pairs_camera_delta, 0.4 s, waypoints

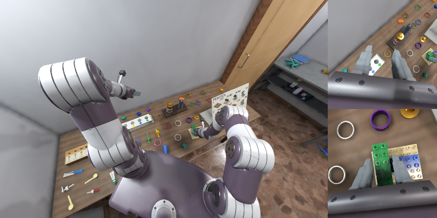R 261 174 910, -14 7 99, 97 -20 15, 43. L -177 -107 681, 35 -8 93, 87 41 -29, 43. Base. Camera 901, 0 -60 -80

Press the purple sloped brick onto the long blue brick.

R: position x=+0 y=-7 z=-11 rotation rx=-0.2 ry=+0.0 rz=-0.2 | L: position x=+0 y=+0 z=+0 rotation rx=+0.1 ry=+0.0 rz=-0.1 | base forward=+0 left=+0 turn_left=+0.0
